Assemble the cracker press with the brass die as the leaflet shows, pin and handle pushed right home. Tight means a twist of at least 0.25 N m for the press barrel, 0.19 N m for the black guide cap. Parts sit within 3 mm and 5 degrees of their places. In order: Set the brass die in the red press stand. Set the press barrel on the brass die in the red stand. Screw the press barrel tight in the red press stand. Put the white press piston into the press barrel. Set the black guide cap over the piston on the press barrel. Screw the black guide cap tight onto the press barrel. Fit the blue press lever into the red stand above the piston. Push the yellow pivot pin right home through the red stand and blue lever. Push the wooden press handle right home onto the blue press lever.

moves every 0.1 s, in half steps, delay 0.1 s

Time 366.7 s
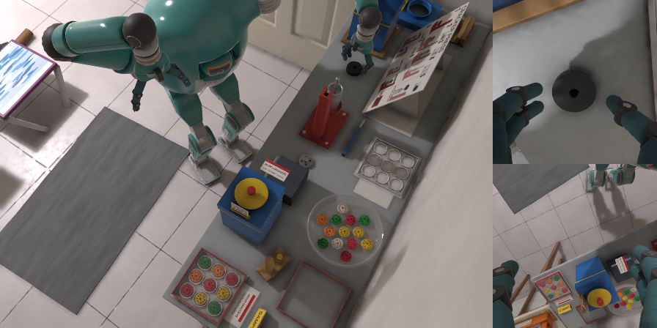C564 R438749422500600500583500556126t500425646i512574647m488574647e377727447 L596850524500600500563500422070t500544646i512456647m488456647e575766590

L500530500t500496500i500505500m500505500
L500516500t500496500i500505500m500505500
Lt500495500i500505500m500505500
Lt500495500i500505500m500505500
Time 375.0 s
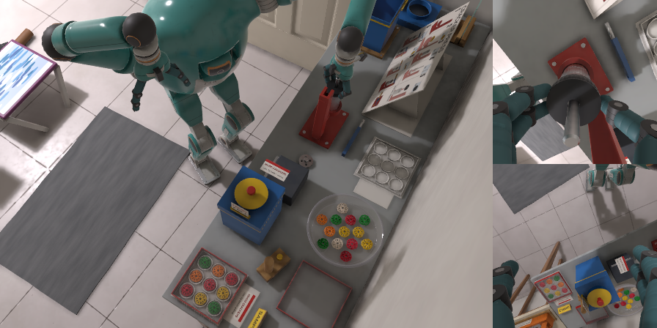C564 R437749422500600500583500556126t500425646i512574647m488574647e377727447 L567811469499600502533502406051t500534645i512466646m488466646e586762539

L501506498501578498500t500491499i500507499m500507499
L500504500502550501500t500497500i500503500m500503500
L500504500502514501500t500501500i500499500m500499500
L503504499500466500500t500502500i500498500m500498500
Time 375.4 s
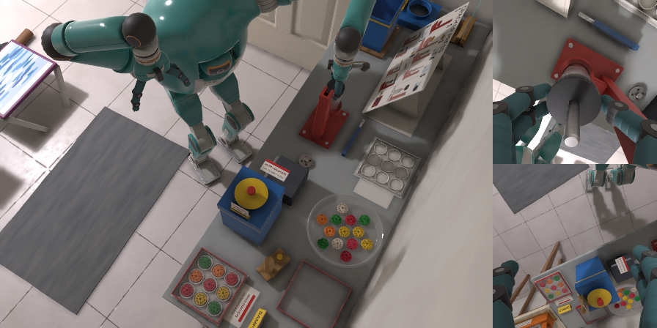C564 R437749422500600500583500556126t500425646i512574647m488574647e377726447 L567811469501600503488503401052t500535645i512466646m488466646e586763538

L502504501500426500500t500503500i500497500m500497500
L502502501498400499500t500503500i500497500m500497500e499490513
L501500503498388499500
L499498502498386499500t500502500m500499500
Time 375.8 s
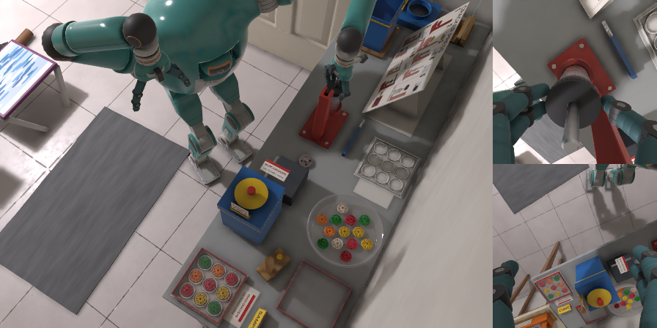C564 R438749422500600500583500556126t500425646i512574647m488574647e377726447 L567811469499600502544502410058t500538646i512463646m488462646e586762539

L499500502498384499500
L499500502498382499500e496486509
L500500500499382497500
L498498499501384498500
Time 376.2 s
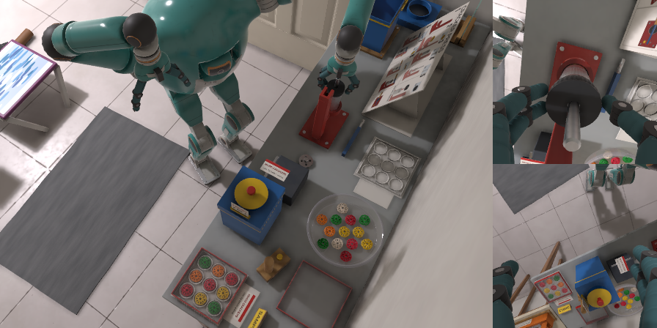C564 R438749422500600500583500556126t500425646i512574647m488574647e377726447 L567811470499600500597501477060t500539646i512462646m488462646e585760541

L498500499501392498500t500496500i500504500m500504500
L500500500501434498500t500495500i500505500m500505500
L500500500501484498500t500495500
L500500500500534500500t500495500i500501500m500505500
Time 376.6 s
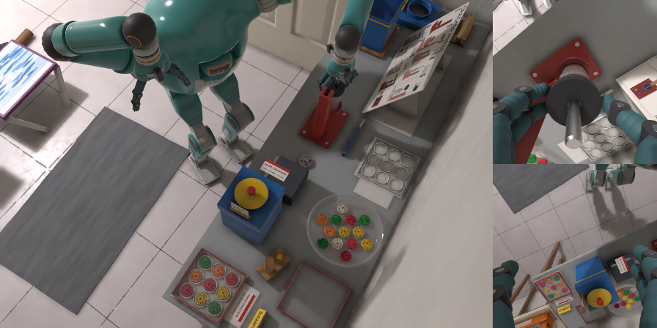C564 R438749422500600500583500556126t500425646i512574647m488574647e377727447 L567811469501600500593499537056t500537646i512464647m488464646e585759541

L500500500500572500500t500498500i500502500m500501500
L500500500500598500500t500493499i500505500m500504500e500500500
L500502500500612500500t500489498i500509499m500507499
L500502500500616500500m500508499
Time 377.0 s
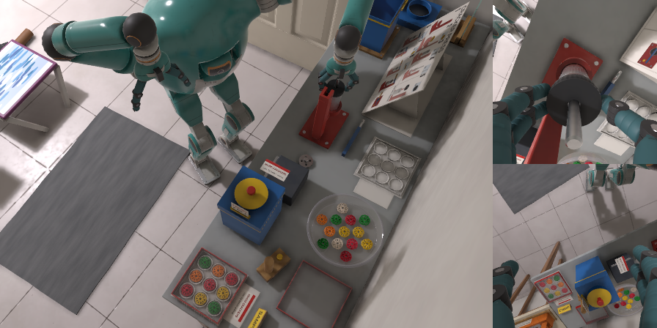C564 R438749422500600500583500556126t500425646i512574647m488574647e377726447 L567811469501600500598499481053t500535646i512465647m488466647e585759541

L500502500501616498500t500488497i500510498m500510498
L500500500501618498500
L500500500500618500500e501504498
L500500500500616500500m500509499
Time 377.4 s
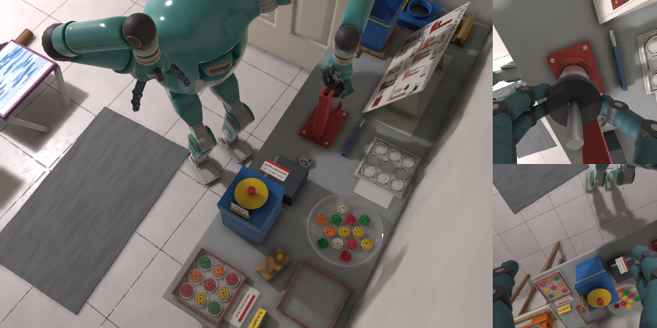C564 R438749422500600500583500556126t500425646i512574647m488574647e377726447 L567811469501600500548499413051t500535645i512466647m488466646e586762540

L500500500500608500500t500491498i500507499m500507499
L500500500500570500500t500497500i500502500m500502500
L500500500500522500500t500501500i500499500m500499500
L500500500500468500500t500502500i500498500m500498500
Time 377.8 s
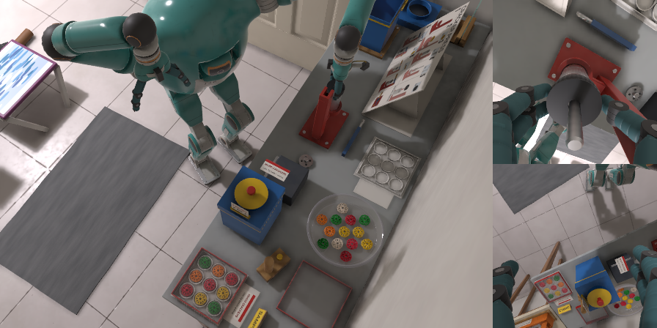C564 R438749422500600500583500556126t500425646i512574647m488574647e377726447 L567811469501600499488499401052t500535645i512466647m488466647e586763540

L500500500500426500500t500503500i500497500m500497500
L500500500500400500500t500503500i500497500m500497500e497488503
L500500500500390500500
L500500500500384500500
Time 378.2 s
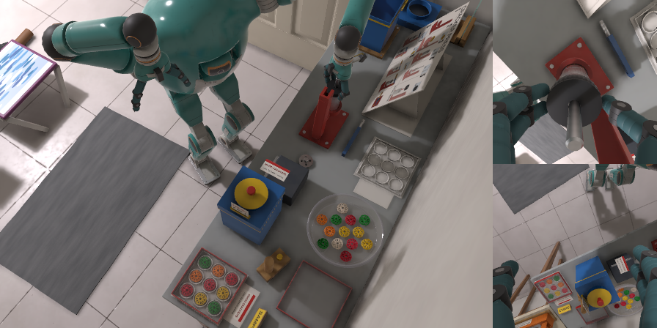C564 R438749422500600500583500556126t500425646i512574647m488574647e377727446 L567811469501600500544499410058t500539645i512463647m488463647e586762540

L500500500500382500500m500499500
L502500501500384500500e497488503
L502500501500384500500
L500500500498382499500
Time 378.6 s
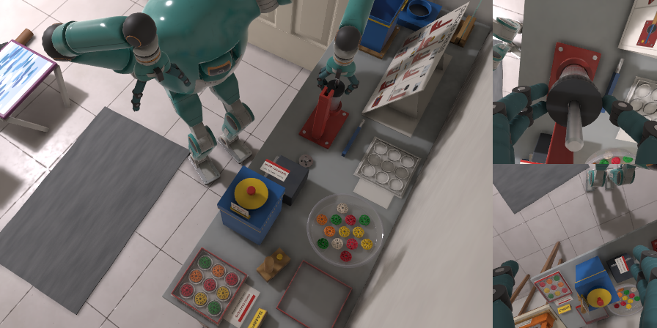C564 R438749422500600500583500556126t500425646i512574647m488574647e377727447 L567811469501600500597499476060t500539645i512462647m488462647e585760541

L500500500500390500500t500496500i500504500m500504500
L500500500500432500500t500495500i500505500m500505500
L500500500500482500500t500495500i500505500
L500500500500534500500t500495500i500501500m500505500
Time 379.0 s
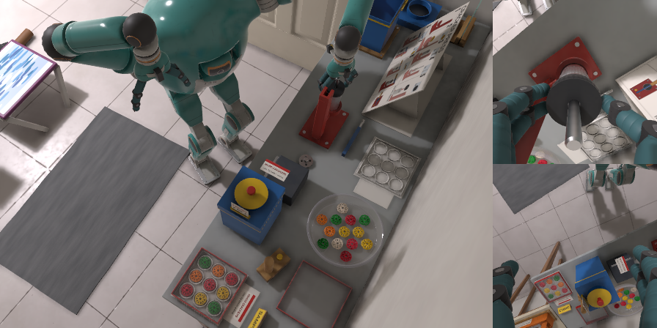C564 R438749422500600500583500556126t500425646i512574647m488574647e377727447 L567811469501600500593499538054t500536646i512465647m488465647e585759541

L500500500500572500500t500498500i500502500m500501500e500500500
L500500500500596500500t500494499i500505499m500504499
L500500500500612500500t500490498i500509499m500508499
L500502500500616500500t500488497i500509498m500509498
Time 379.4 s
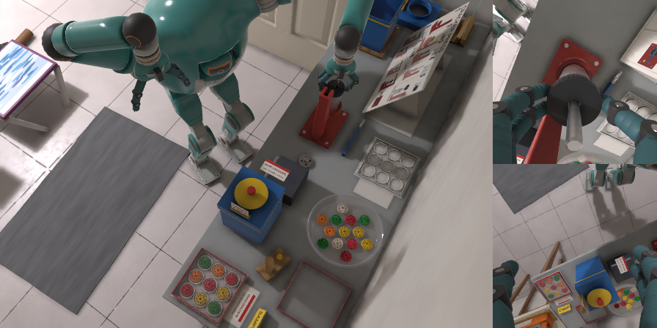C564 R438749422500600500583500556126t500425646i512574647m488574647e377726447 L567811469501600500598499482053t500535646i512465647m488466647e585760541

L500500500500616500500i500510499m500509499e501504498
L500500500501618498500t500488498
L500500500501618498500m500509499
L500500500500616500500
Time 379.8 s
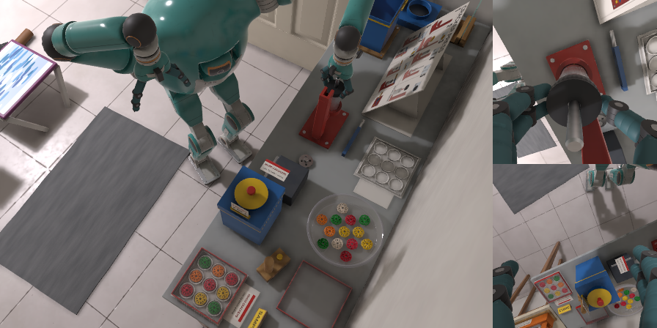C564 R438749422500600500583500556126t500425646i512574647m488574647e377727447 L567812469501600499558499418051t500535645i512466647m488466647e586761541

L500500500500608500500t500491499i500507499m500507499e501504498
L500500500500568500500t500497500i500502500m500502500
L500500500500520500500t500501500i500499500m500499500
L500500500500468500500t500502500i500498500m500498500
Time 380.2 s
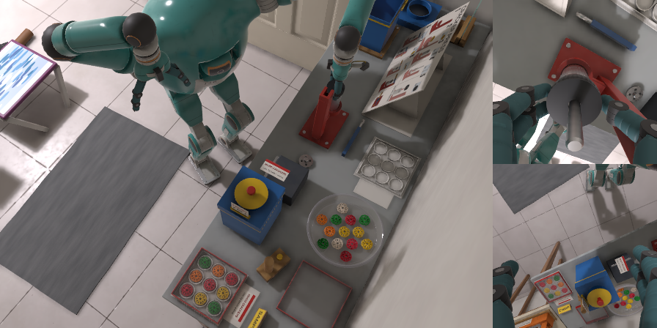C564 R438749422500600500583500556126t500425646i512574647m488574647e377726447 L567812469501600499488499401052t500535646i512466647m488466647e586763540

L500500500500428500500t500503500i500497500m500497500
L500500500500400500500t500503500i500497500m500497500
L500500500500388500500i500497500e498488505
L500500500500384500500m500498500
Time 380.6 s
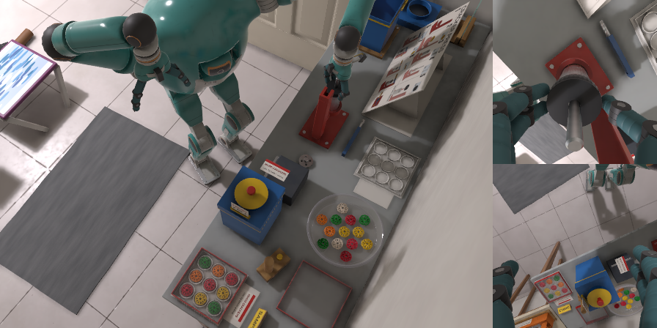C564 R438749422500600500583500556126t500425646i512574647m488574647e377726447 L567812469501600500544499410058t500539646i512463647m488463647e586762540

L500500500500384500500
L502502501500382500500
L502500501498382499500
L500500500498384499500e496486505
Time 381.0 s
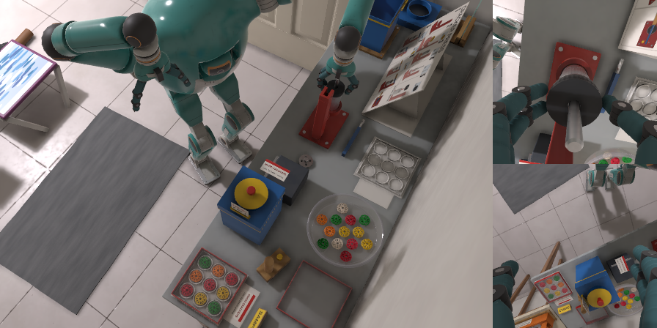C564 R438749422500600500583500556126t500425646i512574647m488574647e377726447 L567812469501600500597499477060t500539646i512462647m488462647e585760541

L500500500499392502500t500496500i500504500m500504500
L500498500499430502500t500495500i500505500m500505500
L500500500500482500500t500495500m500505500
L500500500500534500500t500495500i500505500m500505500
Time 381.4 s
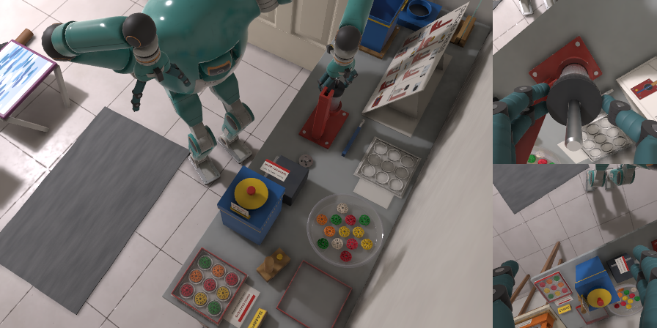C564 R438749422500600500583500556126t500425646i512574647m488574647e377726447 L567811469501600499593500538055t500536646i512464647m488465647e585759541

L500500500500572500500t500499500i500501500m500501500
L500500500501598498500t500495499i500504499m500503499
L500502500501612498500t500491498i500507499m500507499e501504498
L500502500502618501500t500488497i500510498m500509498
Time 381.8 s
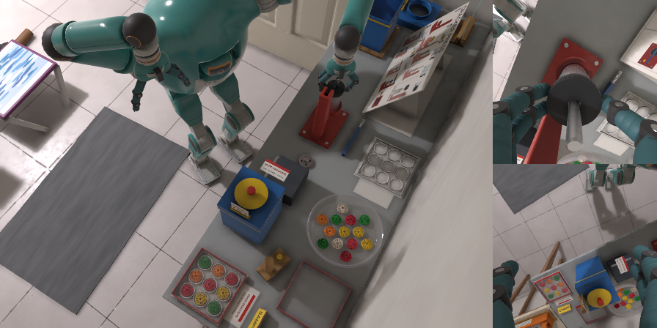C564 R438749422500600500583500556126t500425646i512574647m488574647e377726447 L567812469501600499598499482053t500536646i512465647m488466647e585760541

L500500500500610500500
L500500500500568500500t500488497i500510498m500509498
Lt500488498
hold
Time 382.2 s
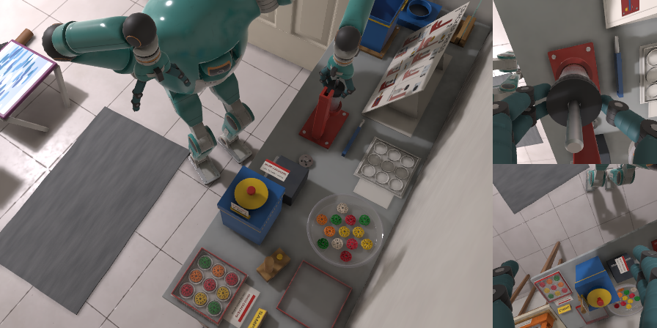C564 R438749422500600500583500556126t500425646i512574647m488574647e377727447 L567812469501600500568499427051t500534645i512466647m488467646e586761541

hold
L500500500500550500500
L500500500500598500500e502504501
L500500500500614500500
